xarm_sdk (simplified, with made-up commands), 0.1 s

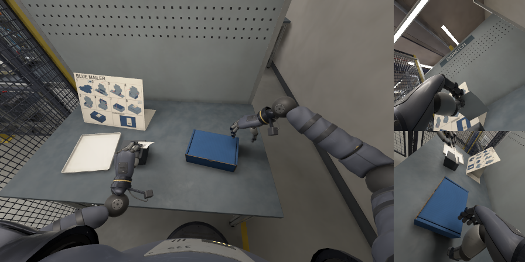R 530 -180 151, -3 -9 -100, 33 94 -10, 70, tips 15 5 124, 21 89 125, 4 90 125, -13 89 122, -27 92 108. L 431 280 167, 89 6 -45, -45 -3 -89, 0, tips 15 -43 123, 24 -53 125, 7 -54 124, -9 -40 57, -21 -40 52. Base. Head 4 51. Camera 126 6 679, 63 5 -78, 8 -100 0
right.set_servo_cartesian([530.0, -180.3, 151.2, -174.3, 0.0, 160.9])
right.set_gripper_position(619)
right.move_thumb(15.2, 4.5, 124.1)
right.move_index(20.9, 89.3, 125.4)
right.move_middle(4.0, 89.6, 125.4)
right.move_ring(-12.7, 89.4, 121.5)
right.move_little(-27.4, 91.6, 108.4)
left.set_servo_cartesian([430.7, 279.6, 166.9, -116.8, 0.1, -86.2])
left.set_gripper_position(0)
left.move_thumb(15.3, -43.1, 123.3)
left.move_index(23.8, -53.2, 125.0)
left.move_middle(6.9, -54.0, 124.2)
left.move_ring(-9.4, -40.3, 57.3)
left.move_little(-21.2, -40.1, 51.7)
base.move(0.0, 0.0, 0.0)
head.move(4.3, 50.9)

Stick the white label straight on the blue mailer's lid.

right.set_servo_cartesian([529.9, -180.4, 151.3, -174.3, 0.1, 160.9])
right.move_thumb(15.3, 4.7, 124.1)
right.move_index(20.7, 88.8, 125.2)
right.move_middle(3.9, 89.5, 125.5)
right.move_ring(-12.6, 89.5, 121.5)
right.move_little(-27.3, 91.2, 108.1)
left.set_servo_cartesian([441.6, 229.6, 173.7, -117.3, 0.1, -88.7])
left.set_gripper_position(4)
left.move_thumb(17.2, -59.1, 116.6)
left.move_index(21.7, -44.7, 121.6)
left.move_middle(5.6, -47.6, 121.4)
left.move_ring(-10.4, -41.3, 56.3)
left.move_little(-20.9, -40.3, 51.3)
